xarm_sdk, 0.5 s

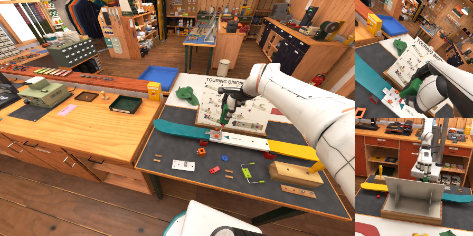R 561 120 252, -2 -2 -100, 97 25 -2, 35, tips 28 38 177, 34 96 178, 9 93 178, -15 61 79, -31 60 72. Base. Camera 17 186 700, 66 25 -70, 36 -93 0
arm.set_servo_cartesian([561.5, 119.8, 252.4, -178.7, 1.0, 104.7])
arm.set_gripper_position(218)
arm.move_thumb(28.0, 38.2, 176.7)
arm.move_index(33.6, 95.9, 178.2)
arm.move_middle(9.0, 93.1, 177.5)
arm.move_ring(-14.6, 61.3, 79.3)
arm.move_little(-31.4, 59.8, 72.1)
base.move(0.0, 0.0, 0.0)

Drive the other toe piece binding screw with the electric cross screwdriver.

arm.set_servo_cartesian([561.2, 119.2, 247.9, -178.5, 1.0, 104.7])
arm.set_gripper_position(128)
arm.move_thumb(31.3, 79.3, 161.8)
arm.move_index(30.8, 74.6, 171.7)
arm.move_middle(7.6, 76.0, 170.5)
arm.move_ring(-15.0, 61.8, 78.9)
arm.move_little(-30.7, 59.7, 72.2)
base.move(0.0, -0.1, 0.0)
